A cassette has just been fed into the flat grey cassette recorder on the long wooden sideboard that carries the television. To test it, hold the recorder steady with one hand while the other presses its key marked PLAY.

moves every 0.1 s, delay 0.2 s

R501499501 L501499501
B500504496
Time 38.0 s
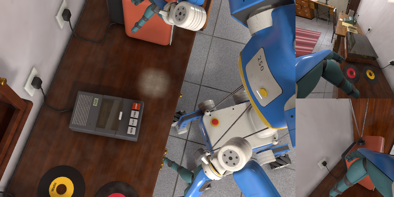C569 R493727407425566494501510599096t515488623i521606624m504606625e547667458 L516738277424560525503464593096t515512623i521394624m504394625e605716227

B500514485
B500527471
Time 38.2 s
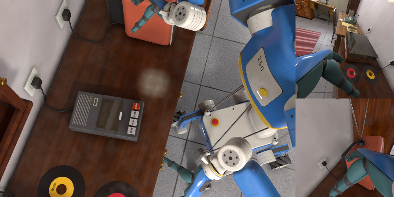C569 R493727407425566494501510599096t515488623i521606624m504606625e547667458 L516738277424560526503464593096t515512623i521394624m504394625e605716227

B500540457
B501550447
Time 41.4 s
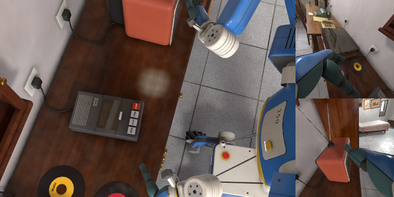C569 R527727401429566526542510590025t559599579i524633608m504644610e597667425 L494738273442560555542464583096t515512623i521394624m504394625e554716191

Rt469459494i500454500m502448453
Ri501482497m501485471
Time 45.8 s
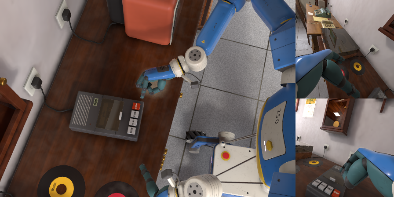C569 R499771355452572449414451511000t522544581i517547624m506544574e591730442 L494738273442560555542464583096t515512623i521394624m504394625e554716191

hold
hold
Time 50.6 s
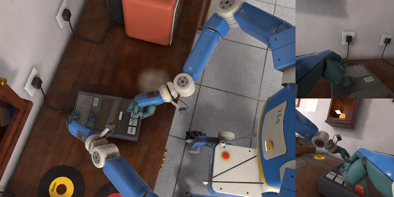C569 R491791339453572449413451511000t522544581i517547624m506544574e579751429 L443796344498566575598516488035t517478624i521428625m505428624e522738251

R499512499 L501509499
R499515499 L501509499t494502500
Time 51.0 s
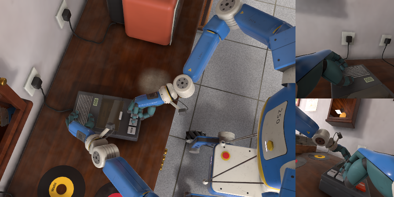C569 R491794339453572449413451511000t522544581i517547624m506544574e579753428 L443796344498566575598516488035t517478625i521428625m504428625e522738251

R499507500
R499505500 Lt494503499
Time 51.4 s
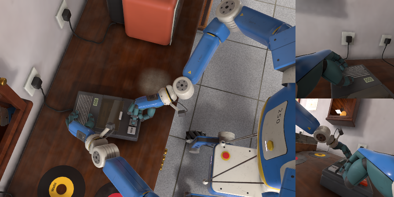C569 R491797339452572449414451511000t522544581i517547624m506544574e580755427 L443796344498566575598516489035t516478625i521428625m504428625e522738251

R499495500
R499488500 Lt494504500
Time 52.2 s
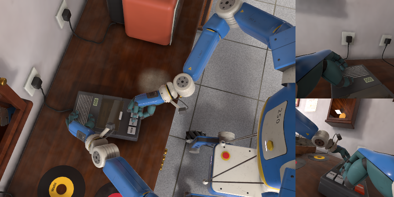C569 R491791339453572449413451511000t522544580i518546624m506544574e579752429 L443796344498566575598516489035t515479624i521428625m504428626e522738250

hold
L500507499
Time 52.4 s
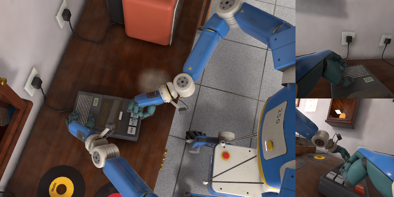C569 R491791339453572449413451511000t522544580i518545624m506544574e579752429 L443796343498566575598516489035t515478625i521428625m504427626e522738250

R498500499
Lt493505499
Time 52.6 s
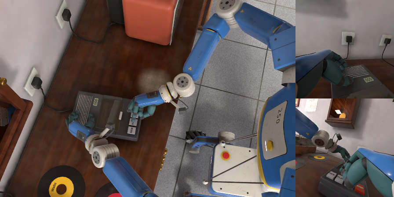C569 R491791339453572449413451511000t522544580i518547624m506544574e579752429 L443796343499566575598515488035t515478625i521428625m504427626e522738250

R498500499 L501507499
R499500500 Lm500498500
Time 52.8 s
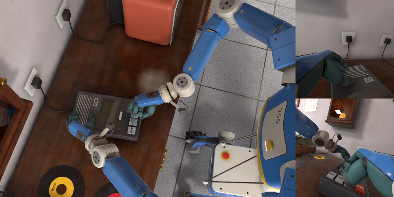C569 R490791339453572449413451511000t522544580i518547624m506544574e579752428 L443796344499566575598515488036t515478625i521428625m504427626e522738250

hold
R500499500 L501505499t493510500i500494500m500492501
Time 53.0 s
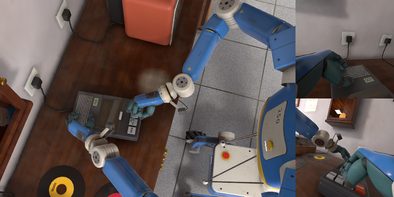C569 R490791338453572449413451511000t522544580i518547624m506544574e579752428 L443796344498566575598515489036t515479624i521428625m504427625e522738250

R503493500e498493503 L498494499t493524499i500483500m500480500
R507485501e499487507 L496479499t493540496i500472500m500469499
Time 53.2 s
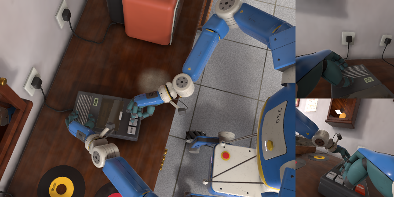C569 R490791339453572449413451511000t522544580i518547624m506544574e579752428 L443796344498566575598515489036t515479624i521428625m504427625e522738250

R513477502 L500465498t496538493i500475499m500471498
R520473503 L507459496t504518497i500485499m500484499
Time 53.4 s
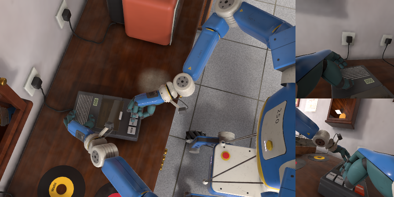C569 R491789339453572449413451511000t522544580i518547624m506544574e578751429 L442794343499567575598515489061t511492624i521417626m504415626e521736250

R524472504 L516462492t506501501i500493499
R525474504 L521468488t505494503i500496499
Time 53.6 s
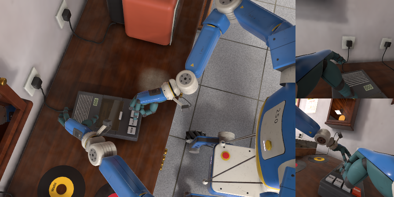C569 R494785339453572449413451511000t522544580i518547624m506544574e579747431 L442786343499567575598515489096t509517620i521400625m504395625e520732248

R523480503e510484511 L522476487t503494502
R519484503 L521482489t501497501
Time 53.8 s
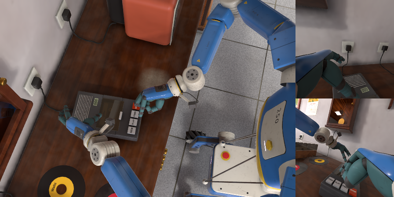C569 R499779341453572449413451511000t522544580i518547624m506544574e581744434 L446779341498567574598515489096t513517621i521395625m504393625e521728242

R515488502 L517488491
R511493501 L513492493
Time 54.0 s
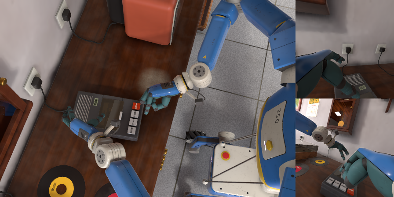C569 R504775341453572449413451511000t522544580i518547624m506544574e584740437 L450774339498567574598515489096t515513623i521396625m504393625e522728235

R506496501 L508495496
hold
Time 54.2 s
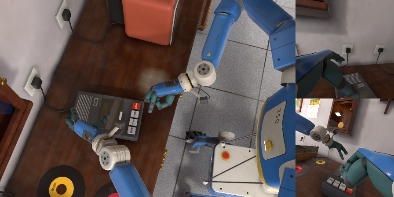C569 R507773342453572449413451511000t522544580i518547624m506544574e586738438 L454772337498567574598515489096t515513623i521396625m504393625e524728231

hold
hold
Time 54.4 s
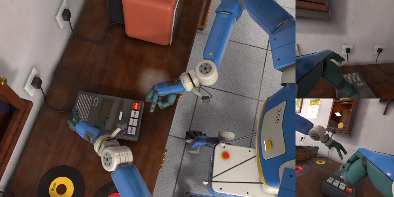C569 R507772342453572449413451511000t522544580i518547624m506544574e587737439 L455771336498567575598515489096t515513623i521396625m504393625e524728229

hold
R502498499
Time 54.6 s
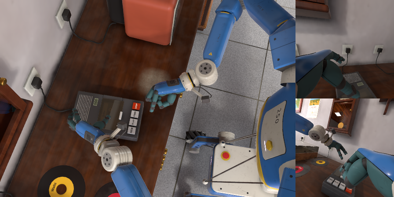C569 R507772342453572449413451511000t522544580i518547624m506544574e587737439 L455771336498567575598515489096t515513623i521396625m504393625e524728229

R503497499 L502498499
hold
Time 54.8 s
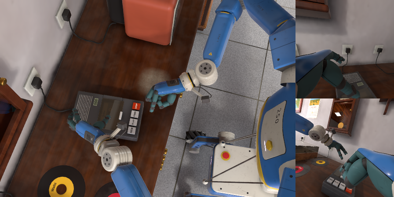C569 R507772342453572449413451511000t522544580i518547624m506544574e587737439 L455771336499567575598515489096t515513623i521396625m504393625e524727229

hold
hold
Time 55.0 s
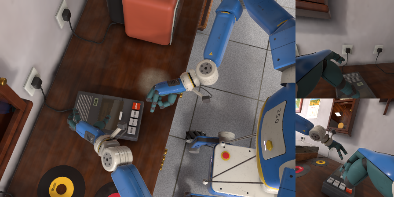C569 R508772342453572449413451511000t522544580i518547624m506544574e587737439 L455771336499567575598515489096t515513623i521396625m504393625e524727229

hold
hold
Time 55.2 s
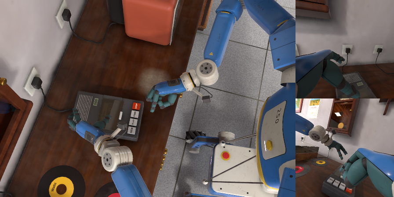C569 R508772342453572449413451511000t522544580i518547624m506544574e587737439 L455771336499567575598515489096t515513623i521396625m504393625e524727229

hold
hold
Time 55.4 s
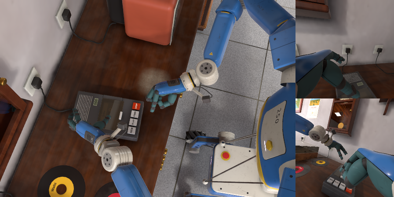C569 R508772342453572449413451511000t522544580i518547624m506544574e587737439 L455771336499567575598515489096t515513623i521396625m504393625e524727229

hold
hold
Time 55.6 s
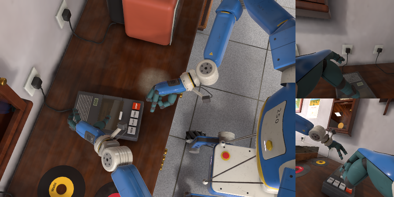C569 R508772342453572449413451511000t522544580i518547624m506544574e587737439 L455771336499567575598515489096t515513623i521396625m504393625e524727229

hold
hold
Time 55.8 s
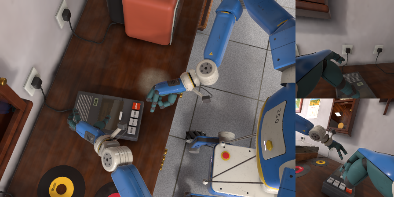C569 R508772342453572449413451511000t522544580i518547624m506544574e587737439 L455771336499567575598515489096t515513623i521396625m504393625e524727229

hold
hold
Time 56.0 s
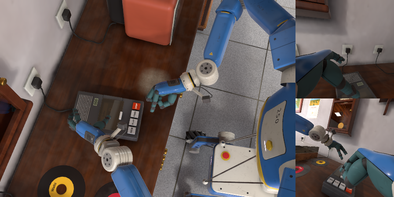C569 R508772342453572449413451511000t522544580i518547624m506544574e587737439 L455771336499567575598515489096t515513623i521396625m504393625e524727229

hold
hold
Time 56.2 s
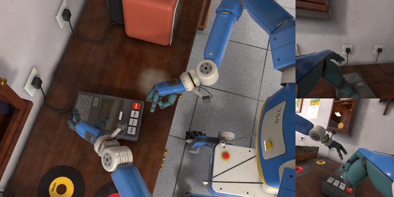C569 R508772342453572449413451511000t522544580i518547624m506544574e587737439 L455771336499567575598515489096t515513623i521396625m504393625e524727229

hold
hold
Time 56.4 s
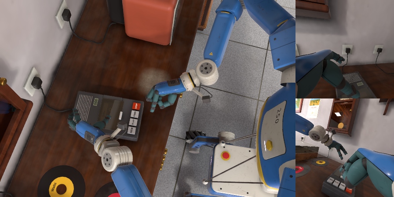C569 R508772342453572449413451511000t522544580i518547624m506544574e587737439 L455771336499567575598515489096t515513623i521396625m504393625e524727229

done
